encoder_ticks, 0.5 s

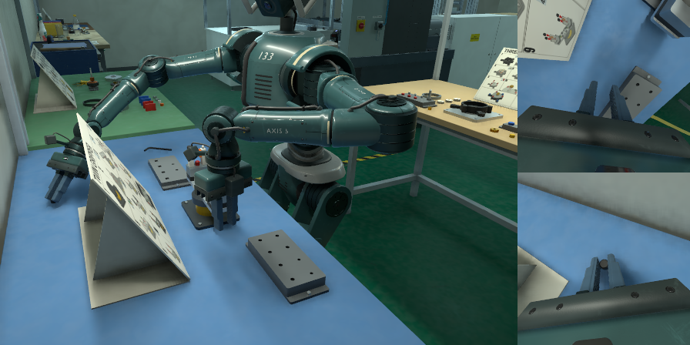R joints 84 20 -116 56 114 -17 -16, 696 -84 27, 57 47 -68, 64 -77 0, 15. L joints 87 82 -91 120 87 -87 -35, 360 363 111, 0 0 -100, -96 -28 0, 23. Torso joints 425. Base. Camera 609 1051 556, -39 -82 -42, -91 42 1
3003,2274,724,2684,3347,1858,1871,15,3038,2981,1013,3418,3043,1060,1650,23,425,0,0,2048

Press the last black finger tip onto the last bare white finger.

3171,2312,680,2794,3352,1791,1968,0,3037,2980,1013,3417,3043,1061,1650,23,425,0,0,2048
